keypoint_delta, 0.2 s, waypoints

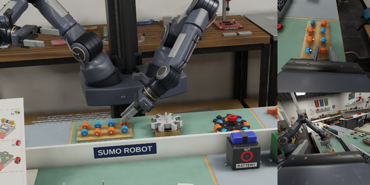R -350 378 1547, 96 7 -28, -29 10 -95, 110. L -90 673 1467, -75 66 -2, -2 0 100, 33. Base. Camera 717, -2 37 93, 100 5 0

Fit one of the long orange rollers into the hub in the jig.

R501500501499499499499499499 L500502500500500495500500505 B500500500
